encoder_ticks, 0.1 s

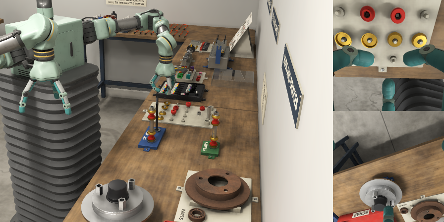R joints 111 69 -85 115 -126 140 119, 382 -368 284, 0 0 -100, 55 84 0, 142, tips 0 -82 147, 71 41 147, -71 41 147. L joints 103 63 -111 118 -117 94 -15, 418 326 107, 0 -1 -100, 76 -65 1, 42, tips 0 29 133, 25 -14 133, -25 -14 133. Torso joints 397. Base. Camera 1246 -1190 776, -43 81 -40, 87 49 3
3313,2835,1084,3360,616,3637,3400,142,0,-82,147,71,41,147,-71,41,147,3223,2768,787,3393,712,3120,1879,42,0,29,133,25,-14,133,-25,-14,133,397,0,0,2048

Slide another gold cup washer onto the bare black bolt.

3313,2834,1083,3359,616,3637,3399,142,0,-82,147,71,41,147,-71,41,147,3189,2853,785,3384,681,3107,1992,42,0,29,132,25,-14,132,-26,-14,132,397,0,0,2048
